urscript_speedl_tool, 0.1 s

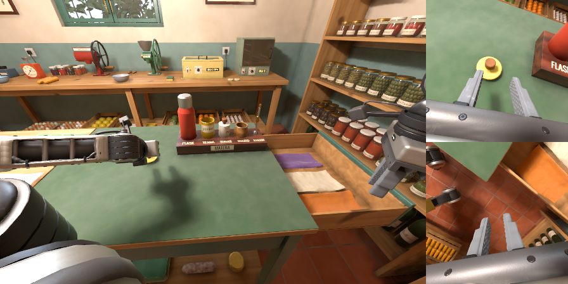R 335 254 214, 2 100 -1, 59 0 80, 22. L -236 349 446, -16 64 75, 98 0 20, 44. Base. Head 35 34. Camera 1236, 0 57 82, 100 0 0

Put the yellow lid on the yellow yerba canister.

speedl(in_tool([0.000, 0.000, 0.000, 0.00, 0.00, 0.00]), a=5) # right
rq_move(204) # right
speedl(in_tool([-0.011, -0.036, 0.059, 0.00, 0.00, 0.00]), a=5) # left
rq_move(153) # left
set_base([0.000, 0.000, 0.00])
set_head([0.00, 0.00])
